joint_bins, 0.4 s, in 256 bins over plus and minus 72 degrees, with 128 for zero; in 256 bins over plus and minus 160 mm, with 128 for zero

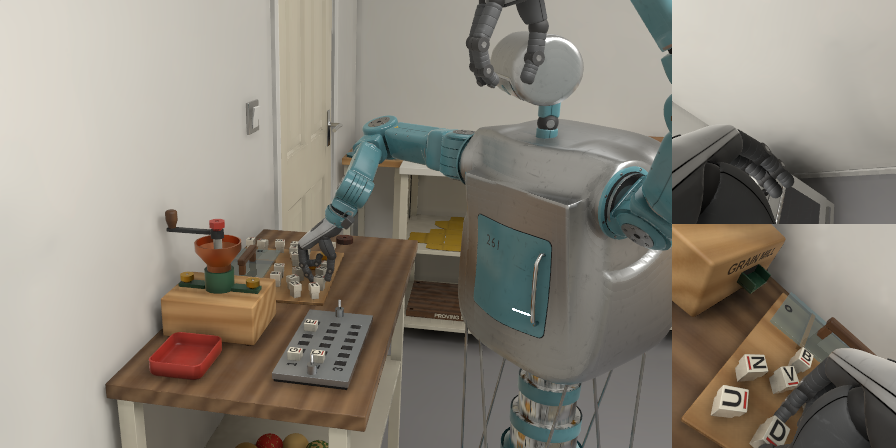R joints 101 92 -112 142 44 -81 100, 345 -392 892, -10 10 -99, 72 -68 -14, 12, tips 15 28 124, 15 65 126, 7 43 74. L joints 147 41 -74 69 -90 115 -150, 451 300 1406, 0 0 -100, -100 0 0, 45, tips 15 -17 124, 21 -77 125, 4 -77 125. Torso joints 279. Base. Camera 985 899 1471, -45 -84 -30, -89 47 1

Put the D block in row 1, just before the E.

128 128 128 128 128 128 128 0 129 137 125 129 119 125 128 128 126 128 128 128 128 128 128 128 119 128 128 128 128 128 128 128 128 128 128 128 128 128
